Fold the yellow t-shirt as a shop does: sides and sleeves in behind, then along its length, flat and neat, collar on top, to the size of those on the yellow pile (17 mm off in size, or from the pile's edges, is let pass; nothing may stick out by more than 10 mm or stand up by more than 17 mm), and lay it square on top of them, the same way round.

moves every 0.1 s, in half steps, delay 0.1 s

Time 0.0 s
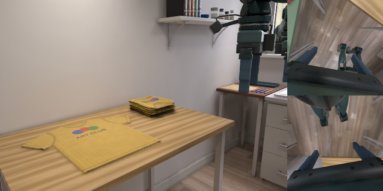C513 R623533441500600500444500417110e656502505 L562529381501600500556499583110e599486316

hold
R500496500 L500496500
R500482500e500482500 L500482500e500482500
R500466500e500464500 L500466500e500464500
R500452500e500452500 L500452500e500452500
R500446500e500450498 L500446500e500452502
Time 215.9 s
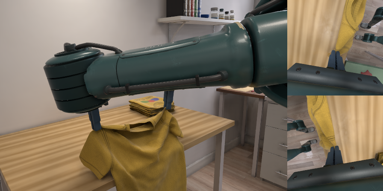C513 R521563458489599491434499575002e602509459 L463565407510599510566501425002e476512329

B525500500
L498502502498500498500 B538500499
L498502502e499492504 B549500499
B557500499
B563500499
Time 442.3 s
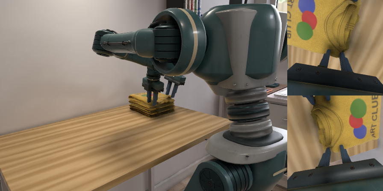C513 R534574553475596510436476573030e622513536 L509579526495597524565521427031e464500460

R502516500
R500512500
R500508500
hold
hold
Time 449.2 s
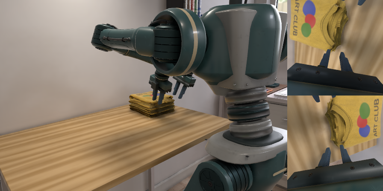C513 R542570542469594516437467571030e634511535 L515572517487594532563533429031e463494459

R490466512493500493500 L485466505493500493500
R488468514495500493500 L481470508493500493500
R487474517495500495500 L481474510493500495500
R487480517495500497500 L482478512495500497500e494484491
R488486512 L486486511
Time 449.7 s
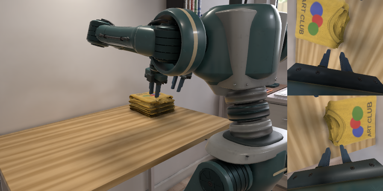C513 R540562545474596510436475572030e629508536 L510565519493596527564525427031e460490456

R491492508 L491492506
R497496505 L496496503
hold
hold
R500500500 L500500500
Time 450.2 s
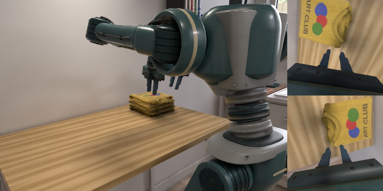C513 R538561546474596510436475573030e627507536 L509563520493596526564524427031e460489455

R500500500500500500496 L500500500500500500540
R500500498500496498500 L497500496500500498540
R500500498502492498500 L495498495500500498540
R498500498501488496500 L490496492502500498540
R498500500501482496500 L488494490502502498540
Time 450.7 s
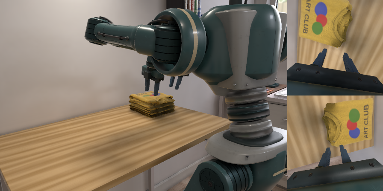C513 R538561546475597509432476569026e627507536 L508563519494596526564524427062e459489454

R498500500501478494500 L485492486503502495540
R500502498503474493500 L485492483503502495539
R499502496503470493500 L480492481503500495500
R498502498502468491500 L478492480503502493500
R498502500502466491500 L478490480503502493500
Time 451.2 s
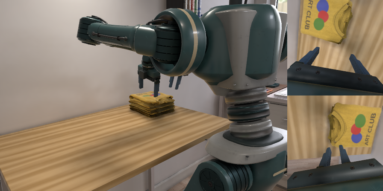C513 R538561546480598505416480550026e624507537 L503560514499596529564523427107e453490446

R498504498502466491500 L478492482503502493500
R500504498502466491500 L480492481503502493500
R498504498502466491500 L483494483503502493500
R498506498501466492500 L483494483503502493500
R497506496501466492500 L483494485503500493500
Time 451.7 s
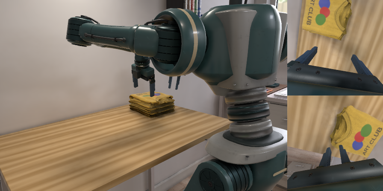C513 R537562545486599502403486521026e620506537 L498558510505595532565521427110e447491436

R500506498503466493500 L483494485
R498504498505466495500 L483494485501502496500
R498506498507466495500 L483496487501502496500
R498506498508466497500 L485496486503502493500e491496471
R498508500508466497500 L485496486e491498473
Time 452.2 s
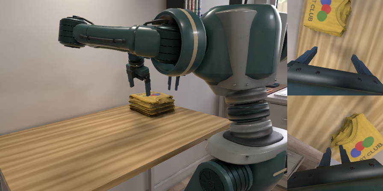C513 R537563545491600503401491490026e617506537 L494557506510594534565520426110e444491428

R500508500508466499500 L485496486501500496500e491502473
R498510498508466499500 L487498486501500496500
R498510498508466497500 L488498488501500496500
R498512498508464497500 L488496488501502496500
R498512498508466499500 L488498490501502496500
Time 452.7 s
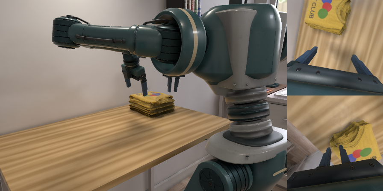C513 R536566544492599507409495459026e616506537 L490556503513593535565519426110e442492422

R498512498506468499500 L488498490501500496500
R498510500506472497500 L490498492501500496500
R498510500506476497500 L491498494501500496500
R498508500504480499500 L493500495
R500506500504484499500 L495500497502500498500
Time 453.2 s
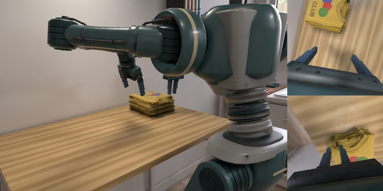C513 R536569544492599510422499438026e615507537 L488555501517592536566517426110e441493417

R500504500502488500500 L497500496
hold
hold
hold
R500506500
R500510500
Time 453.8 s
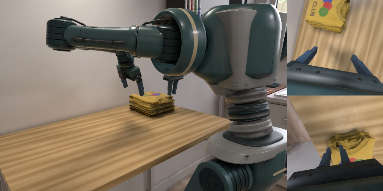C513 R536569544491599510425500434026e615507537 L487555500517591537566517426110e441493416

R500516500
R500518500
R500520500
R500518500
R500518500
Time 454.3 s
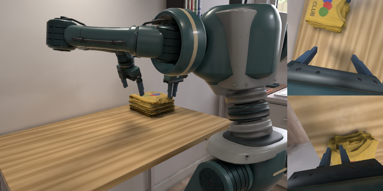C513 R536574544491599510425500434026e615509537 L487555500517591537566517426110e441493416

R500518498
R500516500
R500512500
R500508500
hold
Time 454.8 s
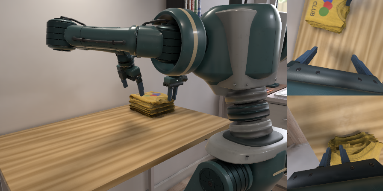C513 R535577544491599510425500434026e614511537 L487555500517591537566517426110e441493416

hold
R500500500500500500497
R500498500500500500496
R500498500500500500508
R500498500500500500497
hold
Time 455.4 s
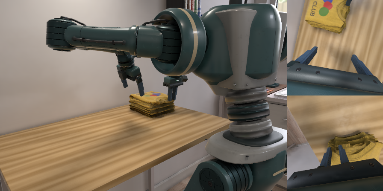C513 R535577544491599511425500434024e615511537 L487556500517591537566517426110e441493416

hold
R500500500500500500497
hold
R500502500500500500497
hold
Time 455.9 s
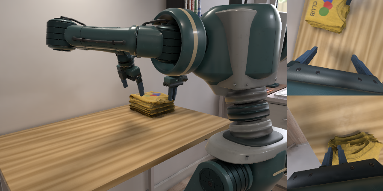C513 R535577544491599511425500434014e615511537 L487555500517591537566517426110e441493416

R500502500500500500497
R500500500
R500500500500500500497
hold
R500500500500500500497
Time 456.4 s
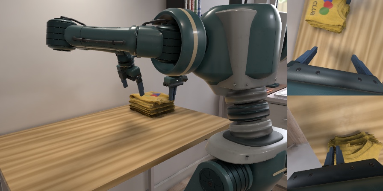C513 R535577544491599511425500434007e615511537 L487555500517591537566517426110e441493416

hold
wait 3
R502498500500500500506
R502496500
R502492498
R502490498
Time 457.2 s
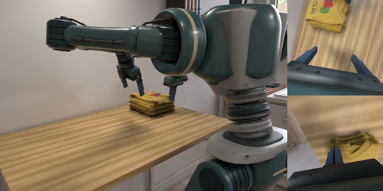C513 R536576544491599511425500434003e615510537 L487555500517591537566517426110e441493416

R503488495
R503492495
R505494493
R505496493
R505496493
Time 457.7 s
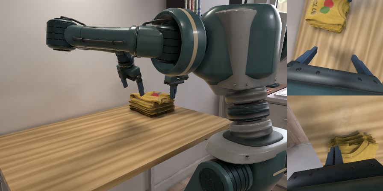C513 R537574543491599511425500434003e616509537 L487556500517591537566517426110e441493416

R505498493
R505498493e506492501
R505498493
R505500495
R503500495
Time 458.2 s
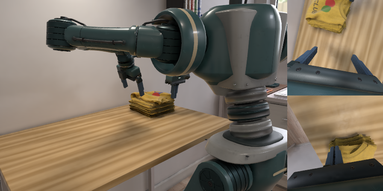C513 R538573541491599511425500434003e617508537 L487556500517591537566517426110e441493416

hold
hold
R500500500
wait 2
R500502500
R500504502
R498506502
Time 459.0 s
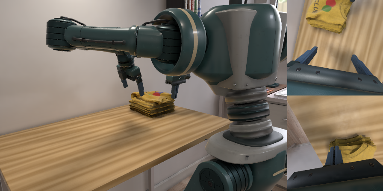C513 R538574541491599511425500434003e617508537 L487555500517591537566517426110e441493416

R496506503
R496506503
R497506505
R497506505
R497506505
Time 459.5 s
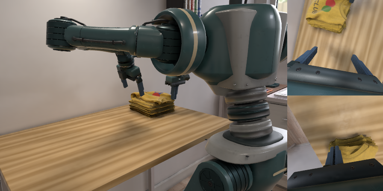C513 R537575542491599511425501434003e616509537 L487555500517591537566517426110e441493416

R496506503
R496504503
hold
hold
hold
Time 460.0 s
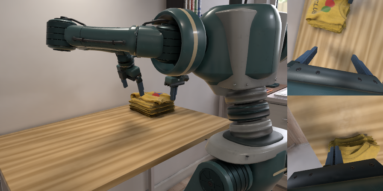C513 R537576542491599511425501434003e616509537 L487555500517591537566517426110e441493416

R500500500500500500519
hold
hold
hold
hold
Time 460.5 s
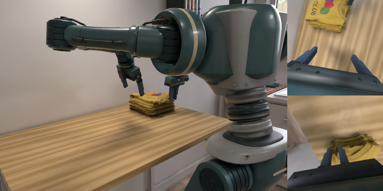C513 R537576542491599511425501434022e616509537 L487555500517591537566517426110e441493416

hold
R500496500
R500492500
R500486500
R500480500
R500476500
R500472500
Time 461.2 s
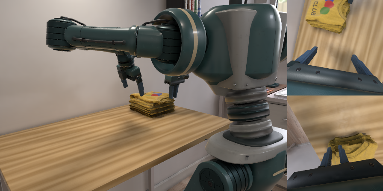C513 R537572542491599511425500434022e616508537 L487555500517591537566517426110e441493416

R500478500
hold
hold
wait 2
R496494503500500500540
R491488506500500502540
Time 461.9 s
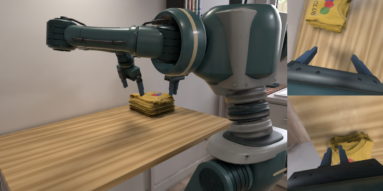C513 R537569542491599511425500434022e616506537 L487555500517591537566517426110e441493416

R481478510503500504540
R474474513503500504539
R469470518505500503500
R465470521505500503500
R460472524505500503500
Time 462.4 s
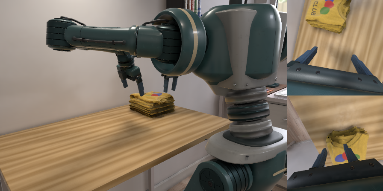C513 R531563546488598513425500434062e611503537 L487555500517591537566517426110e441493416

R456478526505500505500
R454484527505500505500
R453488529505498505500
R451490530505500505500
R449490532507500505500
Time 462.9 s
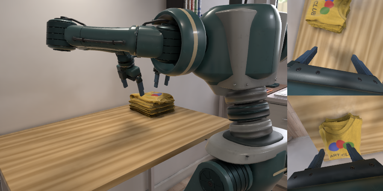C513 R519558553485597517425500433070e601502536 L487555500517591537566517426110e441493416

R447490534507500505500
R443490535507500507500
R442492537507500507500
R440494538507500505500
R443496535505500505500
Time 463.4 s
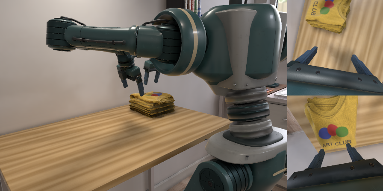C513 R505556562480595522425500434070e587502532 L487555500517591537566517426110e441493416

R451498531505500505500
R462498525
R473500519505500503500
R485500509
hold
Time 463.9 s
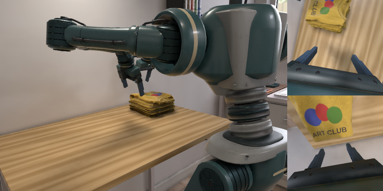C513 R494555568477594525425500434070e577503526 L487556500517591537566517426110e441493416

R500500502500500500500
hold
hold
R500500498
hold
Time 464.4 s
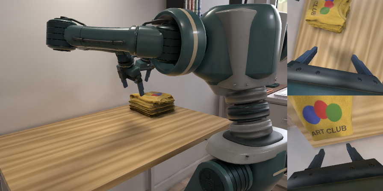C513 R494555568477594525425500434070e577503526 L487555500517591537566517426110e441493416

R502502498500500500496
R505504495498500498500
R512506490497500496496
R517508483495500495500
R520512478495500495496
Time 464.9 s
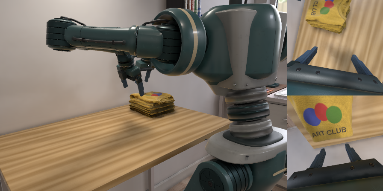C513 R496556567479595524425500434063e579503527 L487556500517591537566517426110e441493416

R522514476493500495500
R526514475493500493496
R524512475493500493500
R524512475493500493496
R524512475493500495500
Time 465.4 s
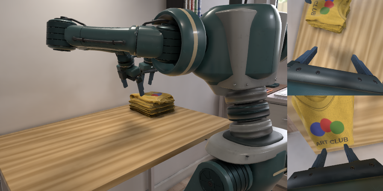C513 R502560560484597519425500434051e584504530 L487555500517591537566517426110e441493416

R524514475493500495496
R524514475493500493500
R522512476493500493496
R522512476493500495500
R519510480495500495496
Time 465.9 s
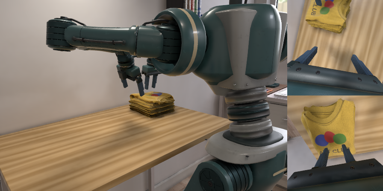C513 R508563554488598513425500434043e588505532 L487556500517591537566517426110e441493416

R516508485
R508504490497500496496
R503502495498500498500
R500500500498500500496
R500500500500500500500
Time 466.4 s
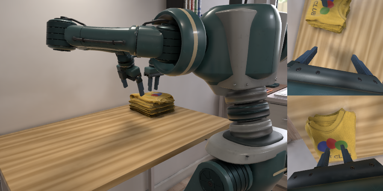C513 R510564551491599510425500434031e589505532 L487555500517591537566517426110e441493416

R500500500500500500496
hold
R500500500500500500496
hold
R500500500500500500496
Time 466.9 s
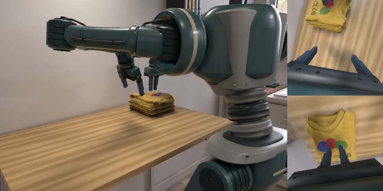C513 R510564551491599510425500434023e589505532 L487555500517591537566517426110e441493416

hold
R500502500500500500497
R502506500
R504512497
R505518495
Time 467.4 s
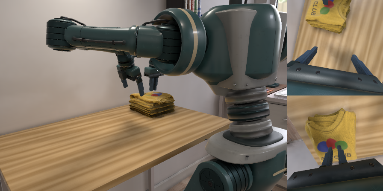C513 R511565551491599510425500434016e590506532 L487555500517591537566517426110e441493416

R507524493
R509526492
R511526492
R511526492
R509524492
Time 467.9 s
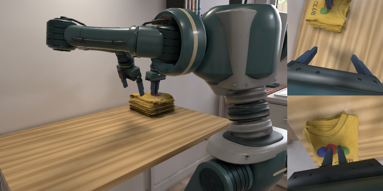C513 R513571549491599510425500434016e592509533 L487555500517591537566517426110e441493416

R505520493
R505516495
R504510497
hold
hold
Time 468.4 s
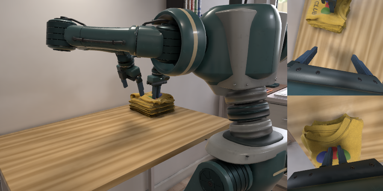C513 R514575548491599510425500434016e593511533 L487555500517591537566517426110e441493416

hold
R500502500500500500540
R500502500500500500540
R500502500500500500540
R500502500500500500540
R500502500500500500540
R500502500500500500540
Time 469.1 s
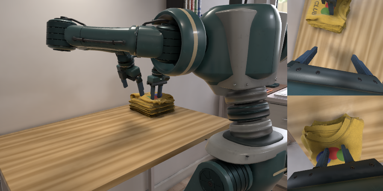C513 R514576548491599511425500434048e593511533 L487555500517591537566517426110e441493416

R500502500500500500540
R500502500500500500540
R500502500500500500539
hold
R500502500
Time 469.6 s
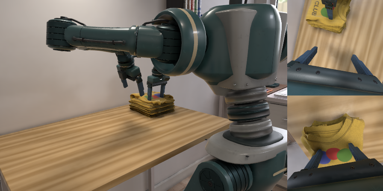C513 R514576548491599511425500434093e593511533 L487555500517591537566517426110e441493416

hold
hold
R500504500
hold
R500502502
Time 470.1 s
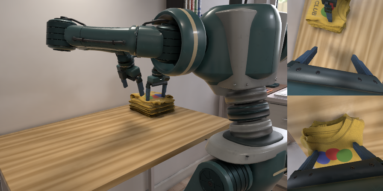C513 R514576548491599511425500434110e593511533 L487555500517591537566517426110e441493416

hold
hold
hold
hold
R500502500
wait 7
R498492502
R498482502
R498474502
R498476502
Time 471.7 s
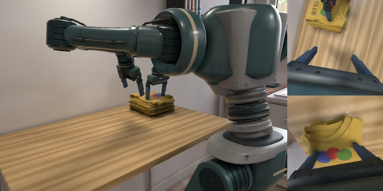C513 R514573548491599510425500434110e593510533 L487556500517591537566517426110e441493416

R498484502
hold
hold
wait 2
R496496503500500502460
R493490507502500502460
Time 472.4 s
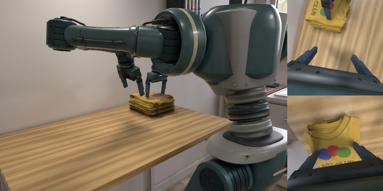C513 R514571549491599510425500434109e593509533 L487555500517591537566517426110e441493416

R488484514505500503460
R485482517505500503460
R483484519505500505460
R481488520505500505460
R480496522505502503460
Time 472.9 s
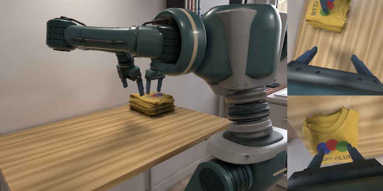C513 R510567552487598514425500434064e591507533 L487555500517591537566517426110e441493416

R480500524502502502460
R480504524
R480506522
R484508515
R492510510
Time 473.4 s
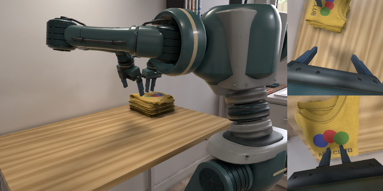C513 R505568558486598515425500434020e584508530 L487555500517591537566517426110e441493416

R497516505
R499522504
R500524500
R500524500
R500522500
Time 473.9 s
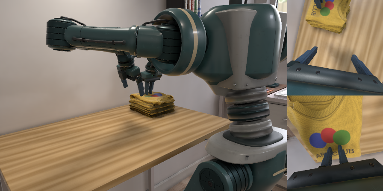C513 R504572559486598516425500434020e583510529 L487555500517591537566517426110e441493416

R500518500
hold
hold
hold
R500502500500500500540
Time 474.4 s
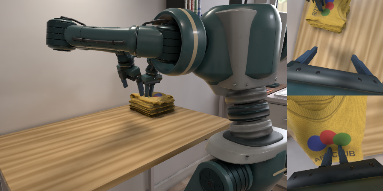C513 R504575559486598516425500434020e583511529 L487555500517591537566517426110e441493416

R498502500500500500540
R500502500500500500540
R500502500500498500540
R500502500500500500540
R500502500500500500540
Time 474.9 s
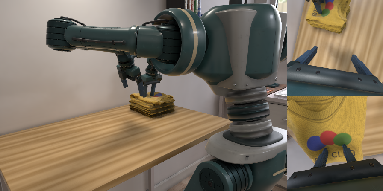C513 R504575559486598516425500434056e583511529 L487555500517591537566517426110e441493416

R498502500500500500540
R500502500500500500540
R500502500
hold
hold
